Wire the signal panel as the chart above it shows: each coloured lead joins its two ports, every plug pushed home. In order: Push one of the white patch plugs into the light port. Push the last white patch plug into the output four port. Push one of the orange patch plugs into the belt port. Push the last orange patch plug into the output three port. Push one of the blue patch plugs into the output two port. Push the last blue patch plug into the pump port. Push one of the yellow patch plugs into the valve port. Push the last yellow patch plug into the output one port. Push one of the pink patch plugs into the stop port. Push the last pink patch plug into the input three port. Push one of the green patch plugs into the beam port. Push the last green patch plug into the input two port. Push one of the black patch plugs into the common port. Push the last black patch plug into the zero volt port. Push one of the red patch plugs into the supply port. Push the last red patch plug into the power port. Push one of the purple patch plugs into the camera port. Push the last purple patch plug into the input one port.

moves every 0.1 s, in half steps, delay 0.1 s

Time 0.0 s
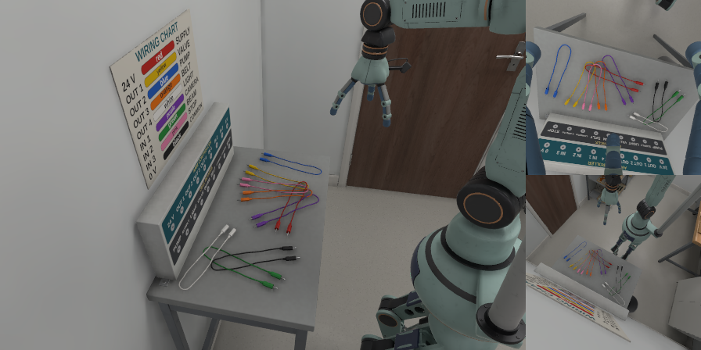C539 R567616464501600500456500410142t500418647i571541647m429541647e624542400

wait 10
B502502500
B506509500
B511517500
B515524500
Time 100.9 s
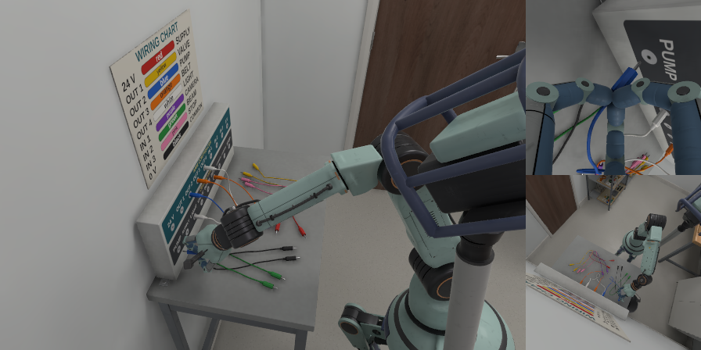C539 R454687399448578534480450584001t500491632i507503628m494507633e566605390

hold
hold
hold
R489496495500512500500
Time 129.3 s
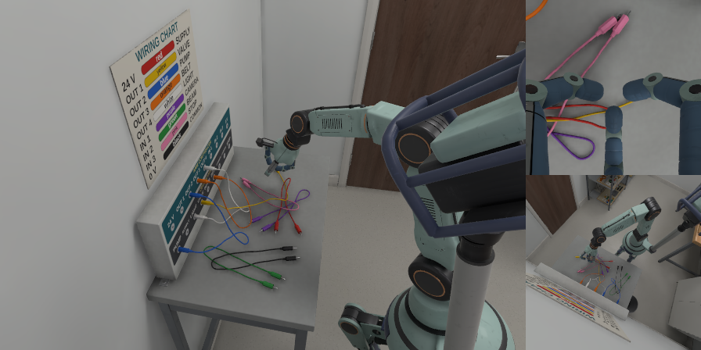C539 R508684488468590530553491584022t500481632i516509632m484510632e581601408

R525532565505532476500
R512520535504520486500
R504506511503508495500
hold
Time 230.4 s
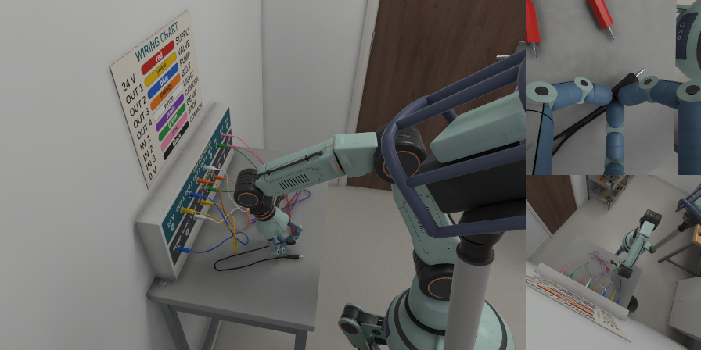C539 R514694415538592506559481422007t500490631i513508629m492507632e571603398

R517418506t500503499i499499500
R517414510
R515416516t500504498m505495496
R511428519t500505497i498499499m506494495
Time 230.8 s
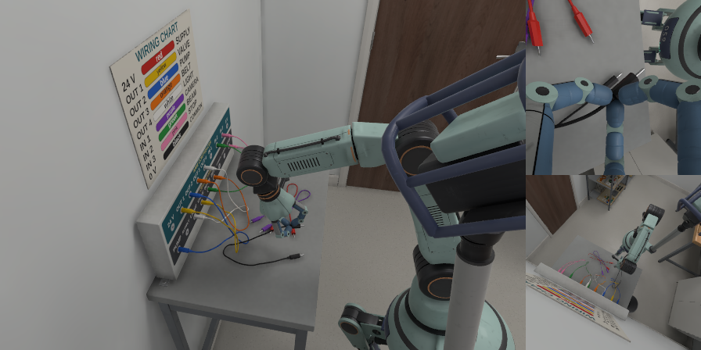C539 R518676416538592506559481422007t500490632i512507629m492507632e578600397

R507454514t500506497i497498499m507494495
R504482506i496498498m508493494
Rt500505497i499499500m506494495
Rt500505497m506494495
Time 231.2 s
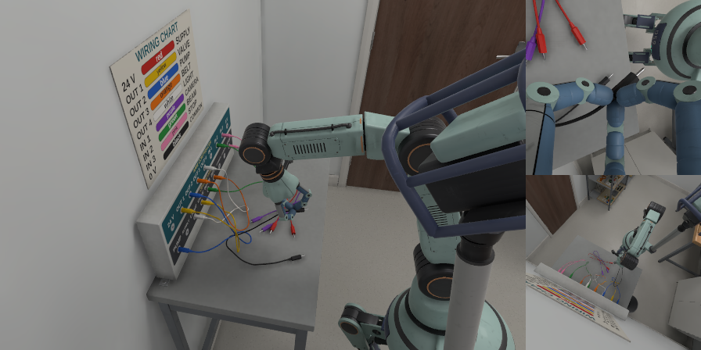C539 R519668419538592506559481422004t500491632i510506628m493507633e579600397

hold
R498484499498512504500
R496464498495528506500
R496452498490542511500
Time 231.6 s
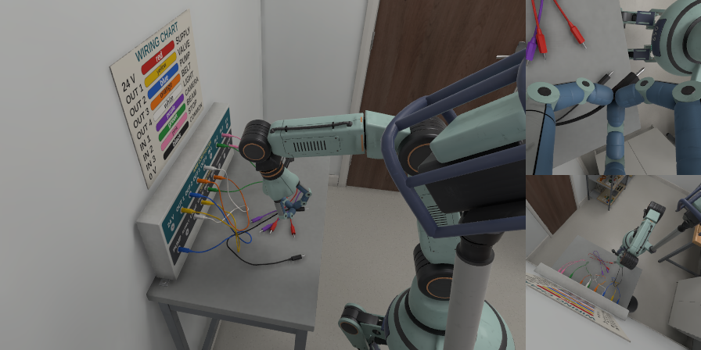C539 R519664418536593501551481416004t500491632i510506628m493507633e580599397

R496454500488554512500
R495454497484560510500
R494452495482560509500
R492450494482560509500
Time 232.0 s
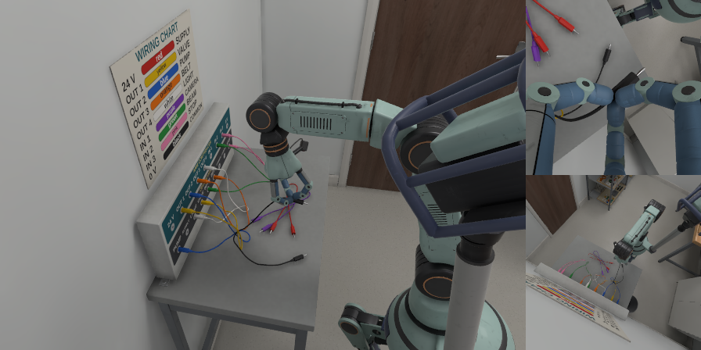C539 R517654417523595477514474404004t500491632i510506628m493507633e583599398

R493450492481560508500
R493448492477558507500
R491446491476556504500t500506496i499499500m507493494
R491444491474558503500i498499499m508492493
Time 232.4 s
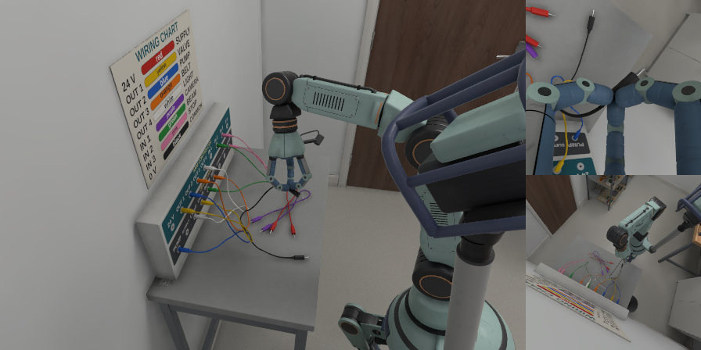C539 R514642414504590457473459413004t500491632i510506628m493507633e586598398

R492442489472558502500t500507496m509492493
R490440489469556501500
R488438488466554502500t500507496i499499500
R490434489464550501500i498499500
